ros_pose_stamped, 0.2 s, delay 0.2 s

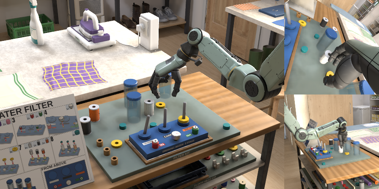R 652 140 106, -1 0 -100, 47 88 -1, 47, tips 19 23 149, 31 89 150, 8 89 150, -13 49 80. Base. Camera -564 955 927, 75 -44 -49, -50 -87 0
pose: {position: {x: 0.6517, y: 0.1400, z: 0.1065}, orientation: {x: -0.244, y: -0.970, z: 0.002, w: 0.004}}
gripper: {position: 0.0474}
thumb: {thumb_x: 0.0189, thumb_y: 0.0229, thumb_z: 0.1487}
index: {index_x: 0.0308, index_y: 0.0894, index_z: 0.1501}
middle: {middle_x: 0.0078, middle_y: 0.0893, middle_z: 0.1503}
ring: {ring_x: -0.0133, ring_y: 0.0486, ring_z: 0.0797}
base: {forward: 0.0000, left: 0.0000, turn_left: 0.000}

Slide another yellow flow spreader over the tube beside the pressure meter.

pose: {position: {x: 0.6946, y: 0.1348, z: 0.0722}, orientation: {x: -0.281, y: -0.960, z: 0.001, w: 0.000}}
gripper: {position: 0.0476}
thumb: {thumb_x: 0.0190, thumb_y: 0.0226, thumb_z: 0.1487}
index: {index_x: 0.0308, index_y: 0.0896, index_z: 0.1501}
middle: {middle_x: 0.0077, middle_y: 0.0887, middle_z: 0.1498}
ring: {ring_x: -0.0133, ring_y: 0.0486, ring_z: 0.0791}
